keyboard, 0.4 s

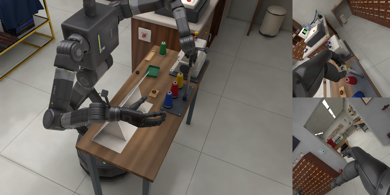R 52 754 695, 79 7 61, 61 -6 -79, 96, tips 15 -12 123, 21 106 124, 4 106 125, -13 107 122, -28 104 102. L 291 930 1201, 3 100 -1, -42 0 -91, 17, tips 15 -29 124, 24 -60 126, 6 -62 125, -10 -38 59, -21 -39 53. Base. Camera 1240, 2 71 70, 100 -3 0

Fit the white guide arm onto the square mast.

L> d2 f9 i1 q3 j1 x15
